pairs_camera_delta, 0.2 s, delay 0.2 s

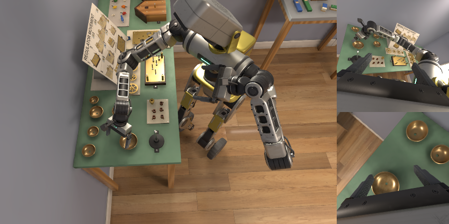R -250 135 1124, -23 73 64, -82 -50 27, 110. L 122 -111 862, -77 -15 62, 28 -95 12, 110. Base. Camera 1118, -1 -47 -88

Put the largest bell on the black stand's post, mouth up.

R: position x=+11 y=-2 z=+1 rotation rx=+0.0 ry=-0.1 rz=-0.1 | base forward=+0 left=+0 turn_left=+0.0
